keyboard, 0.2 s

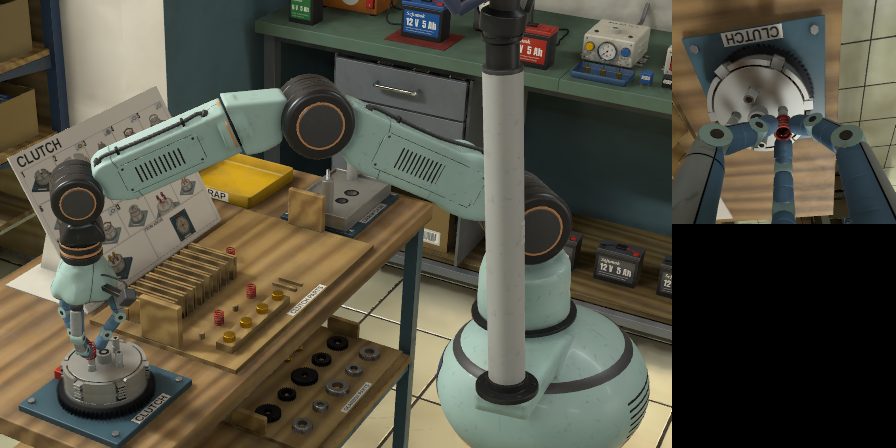R -341 930 1402, 0 100 1, -92 0 -40, 13, tips 0 -15 146, 12 7 147, -13 7 146. Base. Camera 1049, 1 46 89, 100 -3 0

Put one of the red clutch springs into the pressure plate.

> f1 x13
